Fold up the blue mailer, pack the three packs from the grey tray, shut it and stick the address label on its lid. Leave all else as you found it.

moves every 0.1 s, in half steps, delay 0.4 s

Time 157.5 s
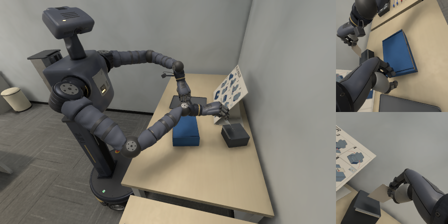C538 R561632405572569498569428499000t515541623i520551625m504554624r487550621l472551609e448626353 L509644462500598518471483594015t515468624i521439625m504438625r488438622l473435609e455592539

R449498517498502495500
R403496531497506489500e458540485
R382496538496506487500i499492497e452546489
R379500539496506487500e451546495
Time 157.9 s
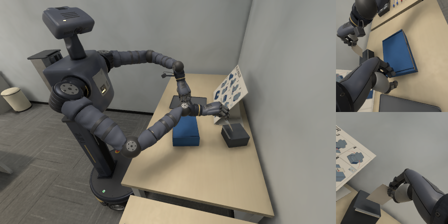C538 R561632405572569498569428499000t516541623i521552625m504554625r487550621l473551609e448626353 L509644462500598518471483594015t515468624i521439625m504438625r488438622l473435609e455592539

R382512538496506487500e449548503
R383520539496506487500e446548509
R383526541496506487500e446546513
R391526538496504487500e449540517 L500498500
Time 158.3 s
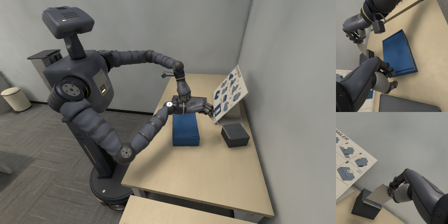C538 R541631411577563494563423499000t516541623i521552625m505554625r487550621l473551609e441634351 L509644462500598518471483594015t515468624i521439625m504438625r488438622l473435609e455592539

R433516522497502492500
R478506507499502497500
R499502502
hold
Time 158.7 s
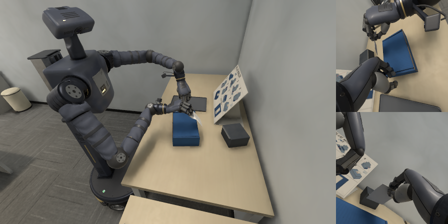C538 R516635420583555489555417499000t516541623i521552625m505554625r487550621l473551609e429644353 L509644462500598518471483594015t515468624i521439625m504438625r488438622l473435609e455592539

hold
hold
L498498499
L498498499
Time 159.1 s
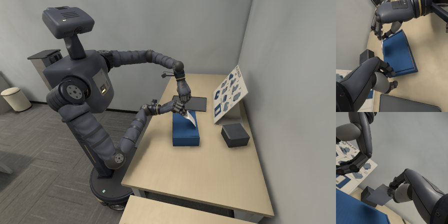C538 R510636422584553488553415499000t516541623i521552625m505554625r487550621l473551609e425647354 L509644462500598518471483594015t515468624i521439625m504438625r488438622l473435609e455592539

hold
hold
R494522499504500500500 L513502471
R490542497510500498500 L528506440500502500500
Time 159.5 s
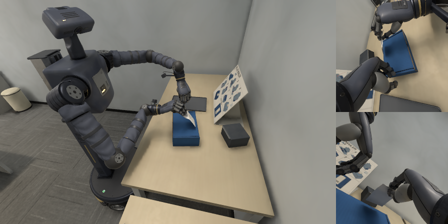C538 R510636422584553488553415499000t516541623i521552625m505554625r487550621l473551609e425647354 L509644462500598518471483594015t515468624i521439625m504438625r488438622l473435609e455592539

R487550495512500499500 L537508427
R484548496509500500500 L537508427
R478546500e480508494 L535506431
R475544501e483506494 L532508433
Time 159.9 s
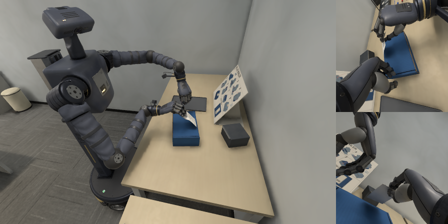C538 R509639422584553489553415497000t516541623i521552625m505554625r487550621l473551609e424647354 L511644458500598518471483594015t515468624i521439625m504438625r488438622l473435609e457592537

R473542500 L518516430
R473538500 L505526428
R482524500 L500530435
L497532445
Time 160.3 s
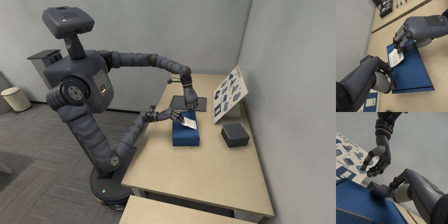C538 R505650422584553492553415492000t516541623i521552625m505554625r487550621l473551609e419650353 L519646442499598518471482594015t515468624i521439625m504438625r488438622l473435609e464593520

L498532465
L499532484
L500528496e498508495
L500526500
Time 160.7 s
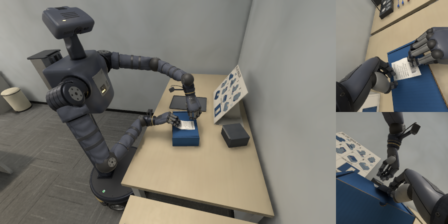C538 R501656422584553492553415492000t516541623i521552625m505554625r487550621l473551609e415652353 L520652427500598518471482594015t515468624i521439625m504438625r488438622l473435609e467596506

Rt502510497i499491497l500499500 L499514502
Li501498501
Li501497501
hold
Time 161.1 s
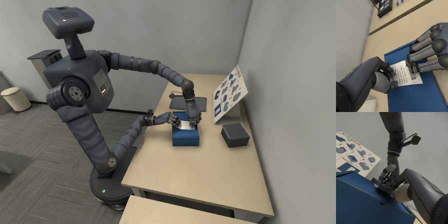C538 R501656422584553491553415492000t516541623i521552625m505554625r487550621l473551609e415652353 L520658424500598518471483594015t515468624i521439625m504438625r488438622l473435609e467599501

Rt502508497i500493497 Li501496501
Rt501503499i500498499m500499500
R500496500t500499500i500501500m500501500r500501500l500501500 Li500495502
R500494500t500498500i500502500m500503500r500503500l500503500 Li500495502
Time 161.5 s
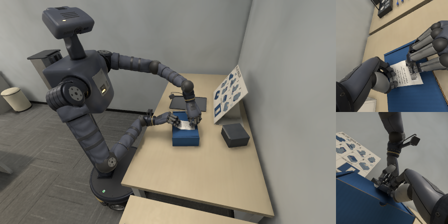C538 R501656422584553491553415492000t516541624i520551626m505554624r487550621l473550609e415652353 L520659424500598517471483594015t515468624i521440625m504438625r488438622l473435609e467599501

R500494500t500496500i500503500m500504500r500504500l500504500
Rt500496500i500505500m500505500r500505500l500505500
R500498500t500490500i500512500m500508500r500508500l500511500 Li501494502
Rt500489500i500510500r500509501
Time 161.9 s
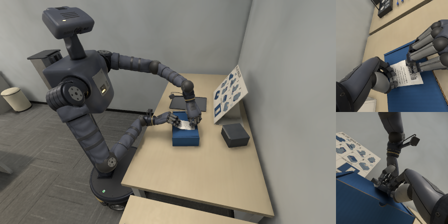C538 R501656422584553491553415492000t515540624i520552626m505554625r487551621l473550609e415652353 L520659424500598517471483594015t515468624i521440625m504438625r488438622l473435609e467599501

Rt500490500m500504501r500508501l500507500 Li501493502
Rt499493500i501502500m500502501l500506500
Li500492501
R497500501t499495500i500503500m500504500r500504500l500506500
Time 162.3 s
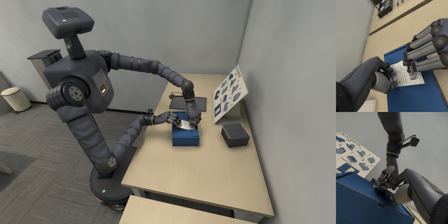C538 R501655422584553491553415492014t515532624i520561625m504562624r487558621l473559609e415652353 L520659424500598517471483594015t515468624i521440625m504438625r488438622l473435609e467599501

R488498501i500503500
R478498500 L499508502i500492502
R462498501t499499499
R450496497 Li500491502
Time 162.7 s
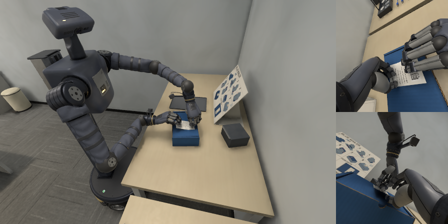C538 R501655422584553491553415492026t515524624i521565625m504565625r487565622l473567609e415652353 L520659424500598517471483594015t515468624i521439625m504438625r488438622l473435609e467599501

R435486474t499500499e466494460
R432478440t500504501e459480430
R449472407e457460404 Li500492502
R469468385e461438388 L502506501
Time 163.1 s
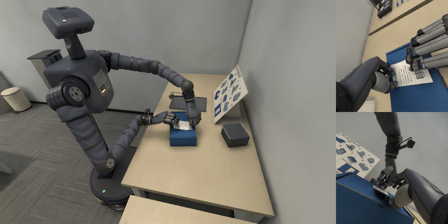C538 R495655421584553491552415492031t515522624i521568625m504568625r487568622l473570609e412652352 L520659424500598517472483594015t515468624i521439625m504438625r488438622l473435609e467599501

R478466376e462418384 L502490501i500492503
R479468386e463410396 L495472502
R488480431e477440439 L463476501i500499500
R495492479 L436492503i500506498
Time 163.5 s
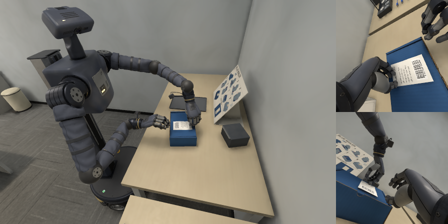C538 R482649406584553492553415493028t515524625i521568625m504568625r487568622l473570609e404648338 L520659424500598517471483594016t515468624i521438625m504438625r488438622l473435609e467599501

R499498502 L451518504i500507498
L483536503
L498530499
L501508498
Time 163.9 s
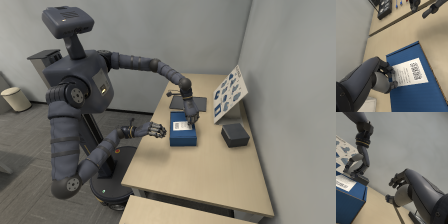C538 R479644387584553492553415492028t515525625i521568625m504568625r487568622l473570609e397631317 L514655424500598518471483594019t515468624i521432627m504438625r488438622l473435609e467597504

L498492504
L492480503i500497501
L462482501
L432494501
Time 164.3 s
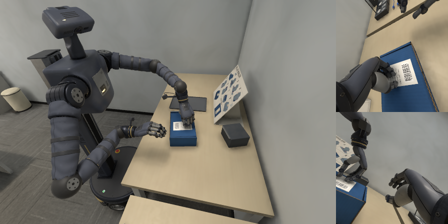C538 R479644387584553492553415492028t515525625i521568625m504568625r487568622l473570609e396631317 L510659424500598518471483594014t515468624i521441624m504438625r488438622l473435609e466600507

L447514502e494502524
L479526501
L498520499
hold
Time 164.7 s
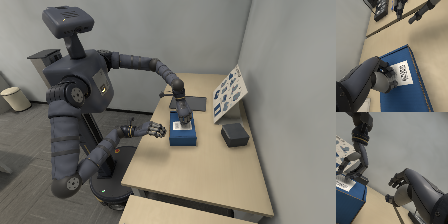C538 R479644387584553492553415492028t515525625i521568625m504568625r487568622l473570609e396631317 L504656424500598518471483594016t515468624i521438625m504438625r488438622l473435609e466599510

hold
R500500500
Li500497501
hold
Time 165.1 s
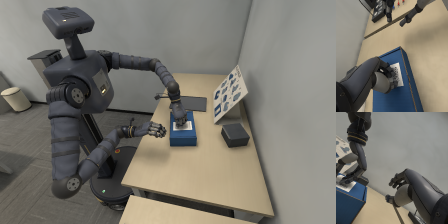C538 R479644387584553492553415492028t515525625i521568625m504568625r487568622l473570609e397632317 L500659424500598518471483594015t515468624i521440625m504438625r488438622l473435609e465600512

Li501496501
hold
L501498503
L501484503i500495502
L513478500
L538484497i500501500
L540504496i500503499
L521522497
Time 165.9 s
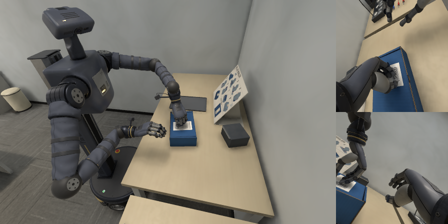C538 R479644387584553492553415492028t515525625i521568625m504568625r487568622l473570609e397631317 L500659424500598518471483594015t515468624i521438625m504438625r488438622l473435609e465600513

L504524500
L499512502
L498500504
L498486504
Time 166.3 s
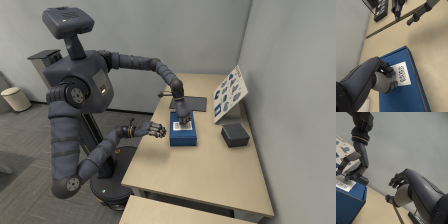C538 R479644387584553491553415492028t515525625i521568625m504568625r487568622l473570609e397631317 L505657424500598518471483594016t515468624i521437626m504438625r488438622l473435609e466599510

L479480503
L443486502
L436504503e494498526
L463522501
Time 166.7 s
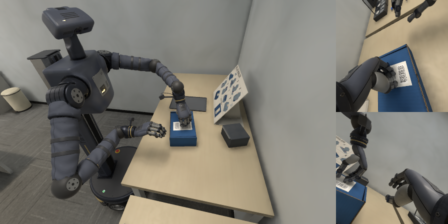C538 R479644387584553491553415492028t515525625i521568625m504568625r487568622l473570609e397631317 L506659424500598518471483594015t515468624i521439625m504438625r488438622l473435609e466600509

L491524500
L501514498
L502506501
hold
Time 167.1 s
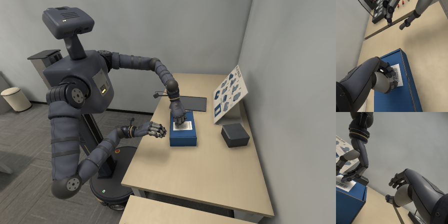C538 R479644387584553492553415492028t515525625i521568625m504568625r487568622l473570609e397631317 L497657424500598518471483594016t515468624i521438625m504438625r488438622l473435609e465599514

Li500497501
hold
Li500496501
Rt500492500i500508500m500508500r500508500l500509500 L501486507t500509500i499486501m500492500r500491500l500492500
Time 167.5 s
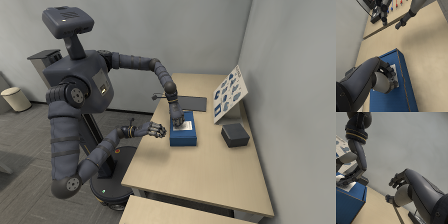C538 R479644387584553492553415492028t515525625i521568625m504568625r487568622l473570609e396631317 L495659424500598518471483594015t515468624i521440625m504438625r488438622l473435609e465600514

Rt500484500i500517500m500515500r501512500l500517500 L501448516t500517500i499476500m500483500r500483500l499484500
Rt500484500i500516500m500515500r501512500l500513500 L501428543t500522500i500476499m500484500r500478500l500479500
Rm500510500r500511500 L496438583i500487500m500485500
Rl500502500 L496454613e463470598
Rl500502500 L497462624i500501500e453472602
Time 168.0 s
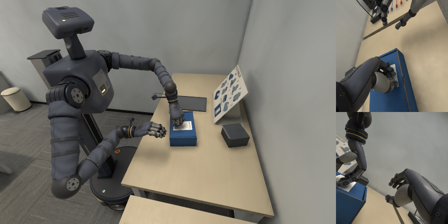C538 R479644387584553492553415492031t515524625i521569625m504570625r487570622l473572609e396631317 L495659425500598518471483594019t515470625i521435626m504436625r488436622l473433609e465600514

Rl500502500 L497464624e443478599
Rl500502500 L495466623e439478588
L495472594
L498486544
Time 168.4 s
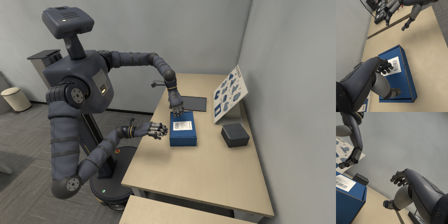C538 R479644387584553492553415492062t515508625i521585625m504585625r488585622l473585609e397631317 L495645441500598518471483594061t515491625i521413626m504416625r487414622l472412609e461593529

hold
hold
hold
hold
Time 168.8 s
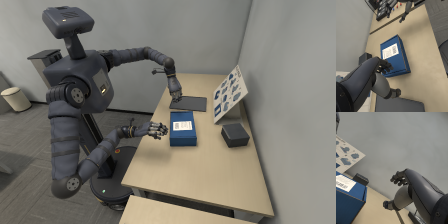C538 R479644387584553492553415493062t515508625i521585625m504586625r487586622l473589609e396631317 L494638466500598518471483594062t515492624i521415625m504415625r487414622l472412609e448588548

hold
hold
hold
hold
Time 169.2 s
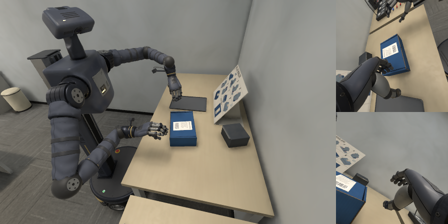C538 R479644387584553492553415492062t515508625i521585625m504586625r487586622l473589609e396631317 L495638467500598518471483594062t515492624i521415625m504415625r487414622l472412609e448588549

hold
hold
hold
hold
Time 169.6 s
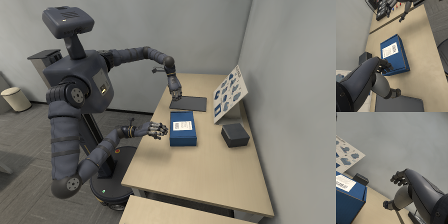C538 R479644387584553491553415492062t515508625i521585625m504586625r487586622l473589609e396631317 L495638467500598518471483594062t515492624i521415625m504415625r487414622l472412609e448588549

hold
hold
hold
hold
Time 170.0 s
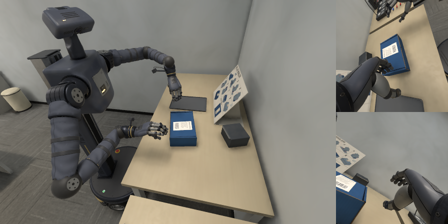C538 R479644387584553491553415492062t515508625i521585625m504586625r487586622l473589609e396631317 L494638467500598518471483594062t515492624i521415625m504415625r487414622l472412609e448588549

hold
hold
hold
hold
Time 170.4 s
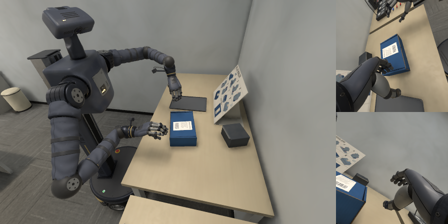C538 R479644387584553492553415492062t515508625i521585625m504586625r487586622l473589609e396631317 L494638467500598518471483594062t515492624i521415625m504415625r487414622l472412609e448588549

done
